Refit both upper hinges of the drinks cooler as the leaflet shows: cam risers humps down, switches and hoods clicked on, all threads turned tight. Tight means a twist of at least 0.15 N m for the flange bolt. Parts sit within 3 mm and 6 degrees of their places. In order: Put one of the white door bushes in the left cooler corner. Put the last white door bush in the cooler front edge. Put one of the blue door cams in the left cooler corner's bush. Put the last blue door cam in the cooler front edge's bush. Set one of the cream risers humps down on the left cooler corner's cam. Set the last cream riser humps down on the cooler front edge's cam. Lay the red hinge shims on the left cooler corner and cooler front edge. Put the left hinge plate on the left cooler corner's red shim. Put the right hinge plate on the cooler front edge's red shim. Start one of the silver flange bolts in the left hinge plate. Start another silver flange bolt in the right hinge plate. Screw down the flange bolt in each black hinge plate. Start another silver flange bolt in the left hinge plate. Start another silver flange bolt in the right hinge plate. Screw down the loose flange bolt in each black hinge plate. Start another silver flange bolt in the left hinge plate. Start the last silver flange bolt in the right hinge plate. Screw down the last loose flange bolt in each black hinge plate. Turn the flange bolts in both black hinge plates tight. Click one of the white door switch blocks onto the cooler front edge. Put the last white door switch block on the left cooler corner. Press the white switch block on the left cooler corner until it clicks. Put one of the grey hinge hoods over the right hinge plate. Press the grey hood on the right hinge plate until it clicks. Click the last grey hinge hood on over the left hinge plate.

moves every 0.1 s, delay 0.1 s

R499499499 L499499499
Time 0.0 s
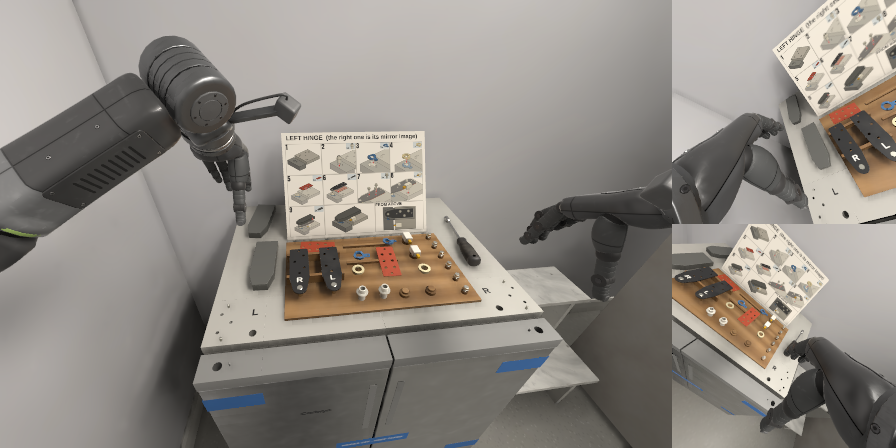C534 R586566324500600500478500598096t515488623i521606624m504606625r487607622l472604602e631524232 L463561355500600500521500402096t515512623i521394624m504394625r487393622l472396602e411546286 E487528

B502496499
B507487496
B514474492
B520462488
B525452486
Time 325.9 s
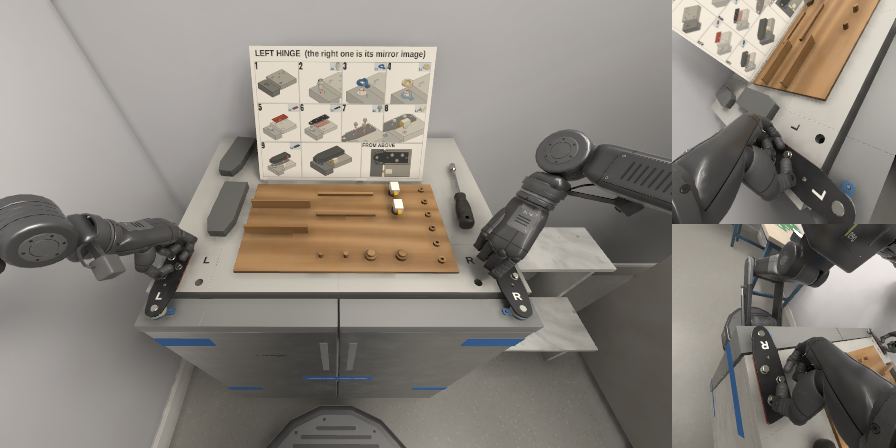C548 R581615320503600503431504428007t517531607i518563608m506543574r490540566l479539560e626549273 L425615321498600496448496414007t518468606i518437608m507457574r490460566l479461559e366551242 E500543

hold
R501501500500517500500e506499491 L500501499500516500500
R501502501500533500500t500502500i500498500 L501502499500531500500t500499500i500502500
R501502500500530500500t500505500i500495500 L501501500500528500500t500495500i500505500
R500500499500514501500
Ri501494500 Li501505500
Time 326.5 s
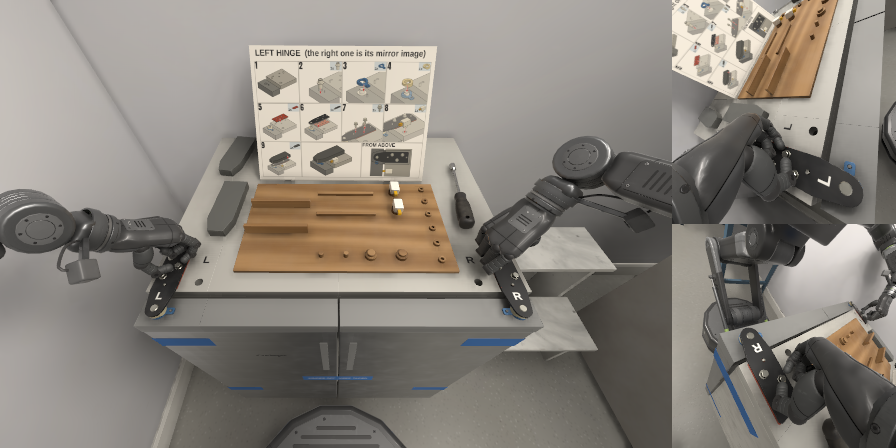C548 R582616321504600501411504454003t517534607i518560608m506543574r490540566l479539560e630549267 L425616321497600497425495434003t518466606i518440608m507457574r490460566l479461559e366550245 E500543

Rt500499500i501494500 Li501505500
Rt500497500i501494500 Lt500504500i500503500
Rt500500498i500497498 Lt500500498i500504497
Rt500503498i500497497m500500499r500500499l500500499 Lt500499498m500499499r500500499l500500499
Rt501505498i501495497m500500498r500500498 Lt500496498i501505497m500499498r500500498l500500498
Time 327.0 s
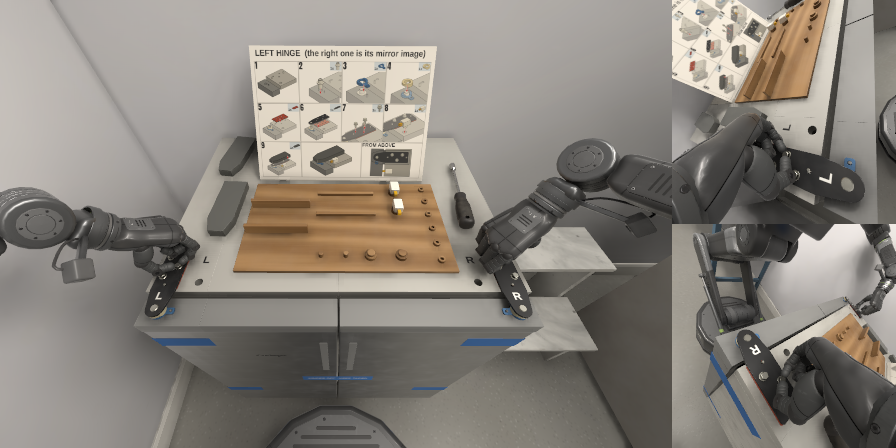C549 R582616321504600501411504455000t517534606i519556608m506543573r490540566l479539559e630549267 L425616322497600497424495435000t518465605i519443608m507457573r490460565l479461559e366550245 E500543

Rl500501498 Lt500496499
Rt501504498i501494497m500500498r500500498 L500499499i501506498m500500498r499500498l500499498
Rt500505498m500500498r500501498l500501498 Lt500495498i501507497m500500498
Rt500506497i501493496 Lt501494497i502508496r500499498
Lt501493497i502508496
Rt501507497i502492496m500500499r500500499 Li502509495m500500499l501500499
Rt501508496i502491495 Lt500492496i501510495
Rl501500499 Lt501491496i501510494
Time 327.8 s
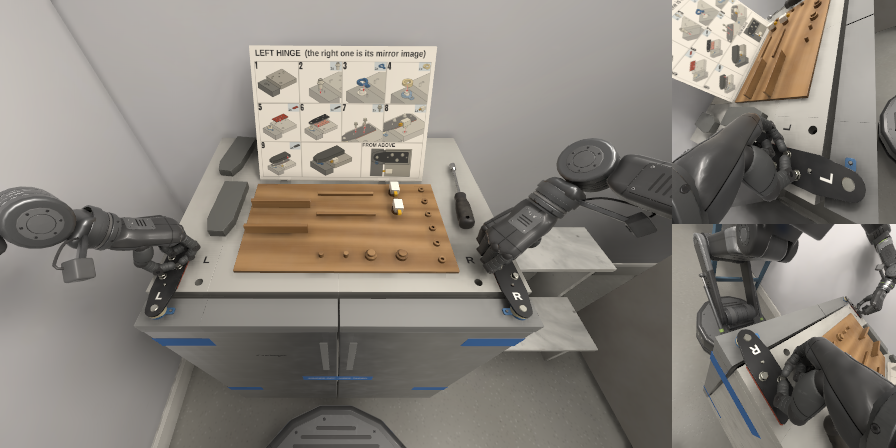C549 R582616321504600501411504455000t518535606i519556608m506543570r490541562l478540557e630549267 L425616322497600497424495435000t518464606i519443608m507456570r490459562l479460556e366550245 E500543

hold
Rt501510495i502489493m500500499r499500499 Lt501490495i502511493m500500499r500500499
hold
Lt502489494i503512492l500500499
Rt502511494i503488493l500500499
L500500499500503500500t502488493i503514491m500500499
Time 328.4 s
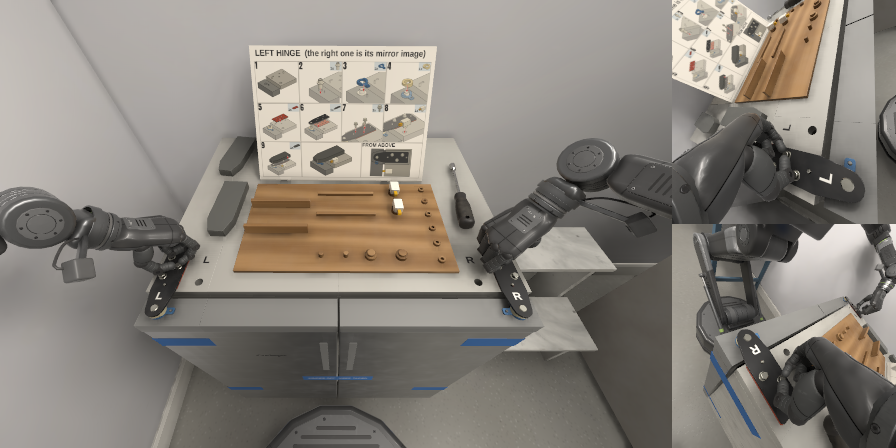C549 R582616321504600501411504455000t517535606i519555608m506544569r490541561l479540555e630549267 L425616322497600497424495435000t517464606i518443608m507456569r491459561l479460555e366550245 E500543

Rt502513493i503487492m500500499r500501499 L500500499500508500500
L500500499500513500500t502486493r499499499
Rt502514492i503486491 L500500499500515500500
R501500500500502500500 L500500499500515500500t501485492i503516490m500500499l500500499
R501500500500508500500t502515492i503485490m500500499r500500499 L500500499500515500500
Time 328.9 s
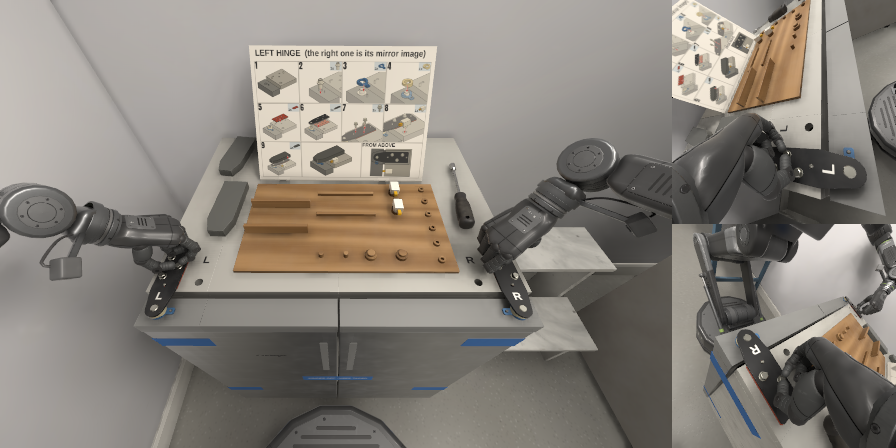C549 R582616321504600501411504455000t517535606i519556608m506544568r490542561l479540555e630549267 L425616322496600497413495451000t519463606i519443608m507456568r490458560l479460555e367550248 E500543

R501500499500512500500 L501500498500516500500t500485491i503517489r500500499e503496511
R501500499501514500500t502516491i503484489l500500499 L501500498500516500500
R501500499500515500500 L501500498500516500500t500484490i504518488m500500499l500499499
R501500499500515500500t503517490i503483488m500501499r500500499 L500500498500515500500t500483489r500500499
R501500499500515500500 L500500498500516500500t500483488i504519487
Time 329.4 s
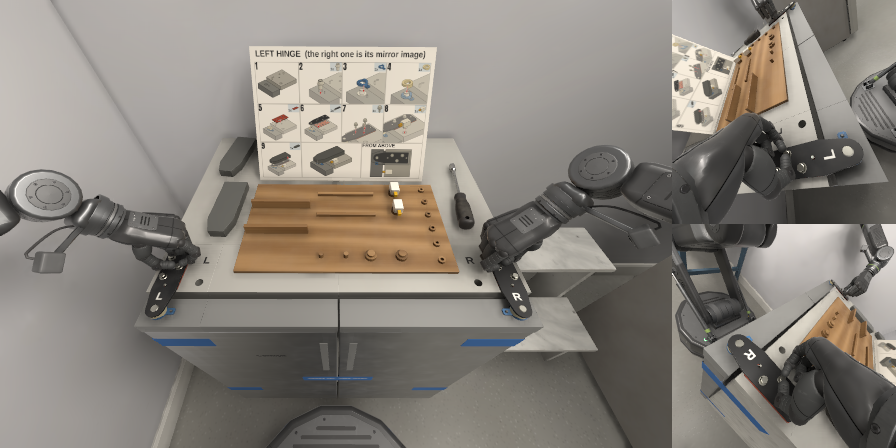C548 R582616321504600500403504475000t516535606i519555608m506544567r490541560l478540554e632550263 L425616322496600498404496473000t519463606i518443608m507456567r490458559l478460554e368549252 E500543

R501500499500515500500t504518489i503482487l501501499e505496488 L500500498500516500500
R501500499500516500500 L500500498500516500500t500482488i504520486
R501500499500516500500t506519488i504481486m500500499r500501499 L500500498500516500500t501481487i505520485m500500499
R502500499501516500500 L500500498500516500500
R502500499500515500500t506520487i504480485 L500500498500516500500t501480486i505521484r500499499l501500499
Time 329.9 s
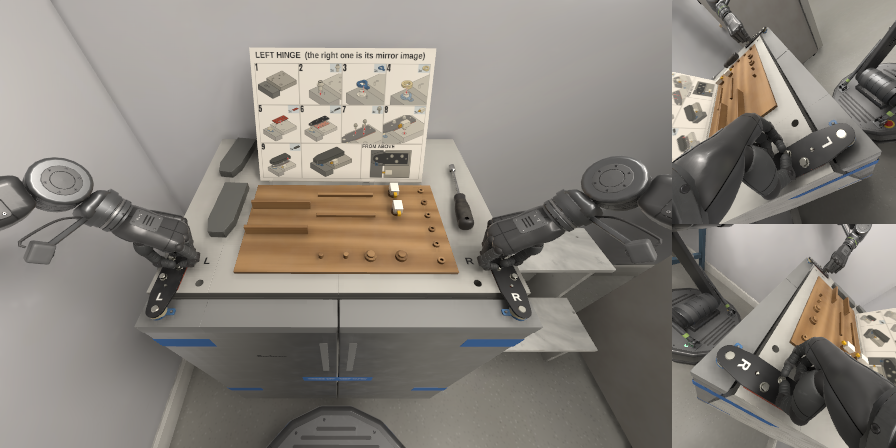C548 R582616321504600499400504504000t515535606i519556609m506545566r490542559l479541553e635549256 L425616322496600500400496501000t520463606i518443609m507456565r490458559l478459553e371548259 E500543

R501500499500515500500 L500500498500516500500
R501500499500515500500t506521486i505479484r500500499 L500501497500516500500t500479485i505522483
R501500499500516500500t506522485m500500499l500500499 L500501497500514500500
R501500498500516500500 L499501497500509500500t500478483i506523482m500499499r500500499
R501500498500514500500t507523484i505478483
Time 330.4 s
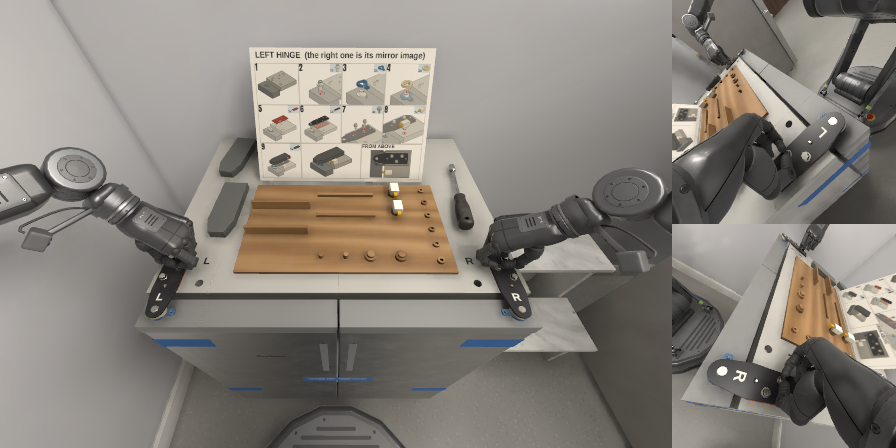C548 R582616321504600498404504529000t514535607i519556609m506544565r490542558l478541552e637550250 L426616322496600501403496523000t520464607i518443609m507456565r490458558l479459552e373549264 E500543

Lt500477482i506524481
Rt508524482i506477481r500501499
Lt500476481i506525480m500500499l500499499
Rt508525481i506476480m500500499
R501500498500501499500 L499501497500501501500t500475480i506526478r500499499e501496502
R501500498500505499500t508526480l500501499 L499501497500505501500
R501500498500510500500 L499501497500510500500
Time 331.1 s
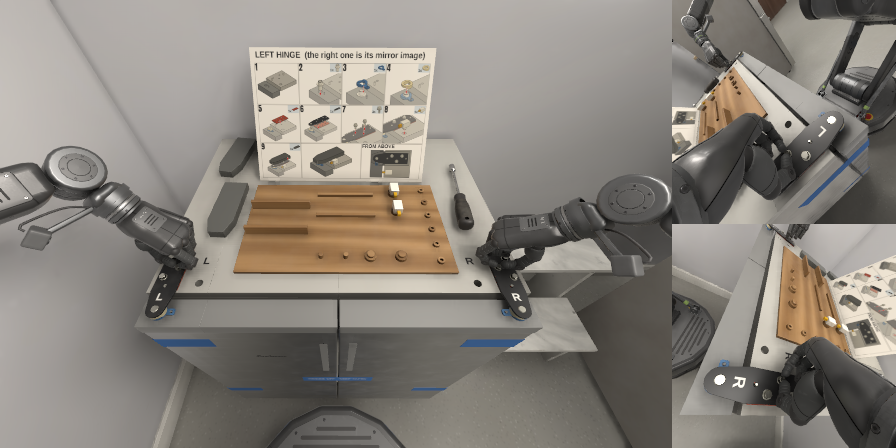C548 R582616321504600498407504535000t514535607i519556609m506544564r490543557l478541552e637550249 L425616322496600501403496524000t520463607i518443609m507455564r490457557l478458551e373548264 E500543

R501500498500509500500t509527479i507475479m500501499r499500499 L499501497500509500500
hold
hold
R500501497
hold
L499501497500504500500
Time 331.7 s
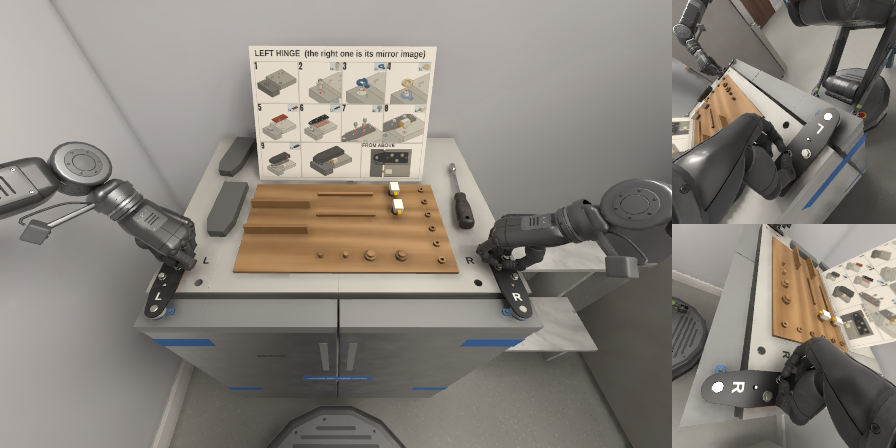C549 R582616321504600498411505544000t515536607i519556608m506545563r489543556l478542551e638550247 L426616322496600501405496532000t520463607i518443609m507455563r490457557l478458551e374547266 E500543

L499501497500508500500
L499501497500510500500
L499501496500507501500
hold
Rt508527477i506475480 L498501497500502500500
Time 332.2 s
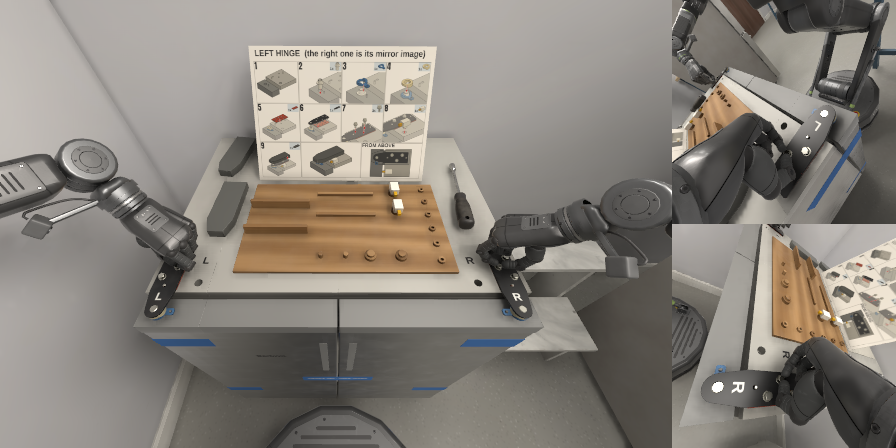C549 R582616321504600498411505544000t515536607i519556608m506545563r489543556l478542551e638550247 L426616322496600502409495541000t520463607i518443609m507455563r490457557l478458551e375547268 E500543

L498501497
hold
Rt507524482i505478484 Lt500478482i505524481m500500499r500500499
R500500497t504511493i502490494 L498500497t499490494i502511494
R500499497t500499500i500499500 L498499497500500500500t500501500i500500501m500500501r500500501
R500496497500499501500i500501500 L498496497500494500500i500499500m500500501r500500501
R501493497501497502500t500498500i500502500 L497493498500486499500t501502500i500498500
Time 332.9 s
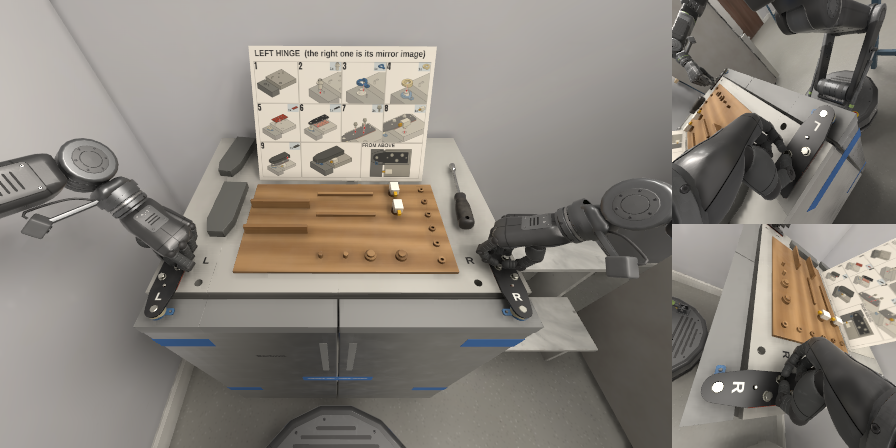C549 R582616321504600498411505545000t515536607i519556608m506545563r489543556l478542551e638550247 L426615322496600502409496542000t519463607i518443609m507455563r490457556l478458551e375547268 E500543

R505492502502492504500t500497500i500503500 L496492501500474498500t501503500i500497499
R509493508502487506500t500495500i499505500m500499502r500499502l500499501 L494493505499464496500t500505500i499495499m500500501l500500501e488500474
R512497512502485507500t501496500i499505500m500498506l501498503 L493496507500460496500t498504500m500501505r500502504l500502503
R512500513503485508500t502498499m500498507r500498506l501498506 L492498507501459496500m499500506r500501504l500501503
R509504509502489506500i500502499m500499507r500499504l500499504 L492499505501458496500m499500506r500502506l501502505
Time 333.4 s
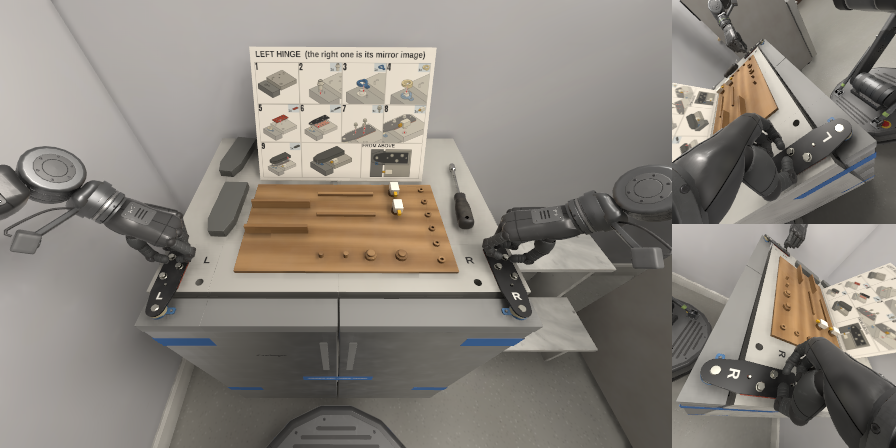C548 R586613324495600501404495528007t516531607i518562609m506544566r490542558l478540553e637551250 L423613324500600500401500490007t519469607i518438608m507456567r490458559l478459553e369548254 E500543

R504506504501493504500t501501500m500500506l500500502 L492499505502457495500m499500505r500501505l500500503
R501505500501496502500m500501503r500500502l500500502 L493500504503459496500t499500500m500501504r500501504l500500503
Rm500500502 L493501504503460497500m500501503l500500502
Rm500500501r500500502 L495503504502466497500i500501499m500500502r500500502
R500499500r500500502l501500502 L497505503502473498500
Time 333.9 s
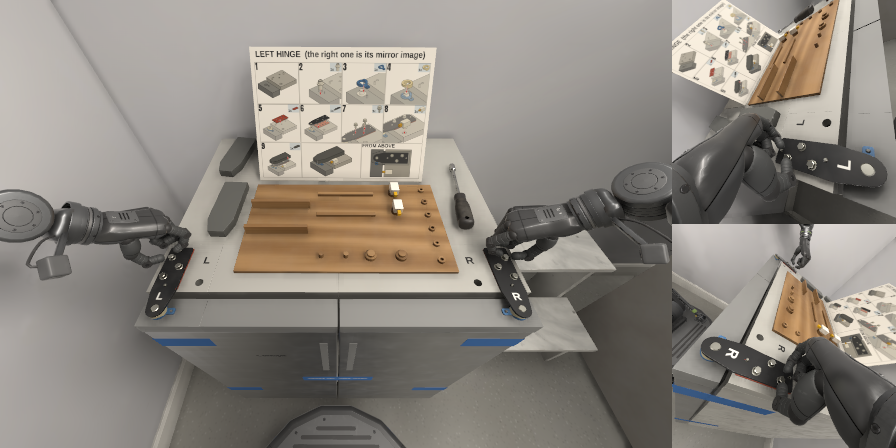C548 R587615326489599502402489518007t517531607i518563608m506544573r490541563l478540557e636552253 L420614327505600505428507431008t518469607i518437608m506457573r490460565l478460558e365552241 E500543

Rr500500502 L499505501501484499500l500500501
L500502500501493499500
Rr500500501l500499501
Rr500499501 Ll501501501
hold
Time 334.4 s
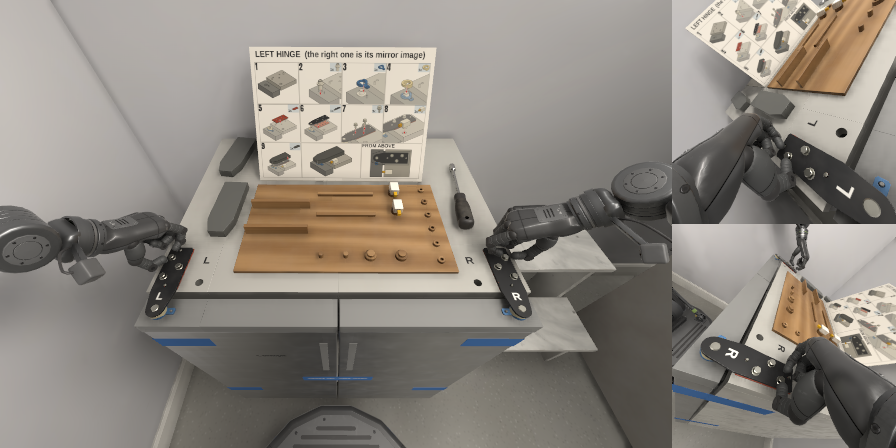C548 R587615327489599502402489518007t517531607i518563608m506543574r490541565l478539560e636552253 L419615327506599509448510415007t517469607i518437608m506456574r490460566l478460559e365553238 E500543

R500500500500502500500m500500501 L500500499500504501500
R500501500500508500500 L500501499500515501500
R500502499499513500500 L500502500500525500500
R500502499500515500500t500501500i500499500 L500502501500530500500t500499499i500501500
R500501500500511500500t500505500i500495500 L501501501500523500500t500495499i500505500
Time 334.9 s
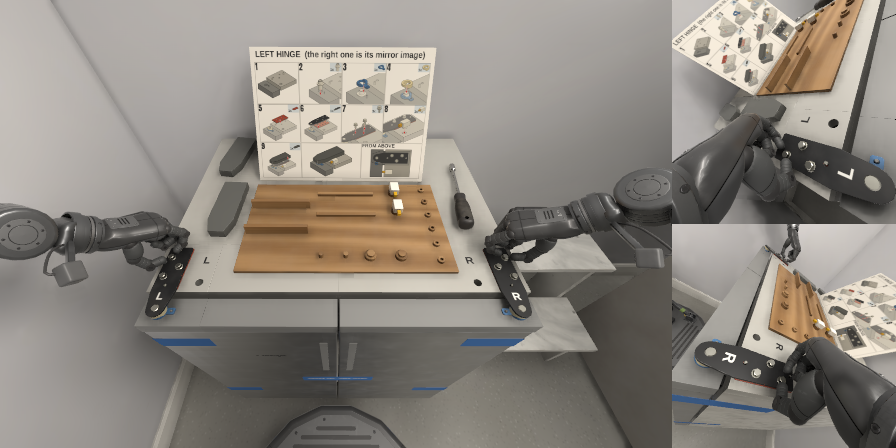C548 R587616327490599503406490532006t517531607i518563608m506543574r490540566l478539560e637552249 L419616327507600506426510433007t517469607i518437608m506456574r490460566l479461560e365552241 E500543

L501500500500512500500t500495500
Ri501495500 Li501505500
Rt501498499i501495500 Li501505500
Ri501495500 L500499500t500504500i500505500
Rt500497499i500495500 Lt500502499i500502499
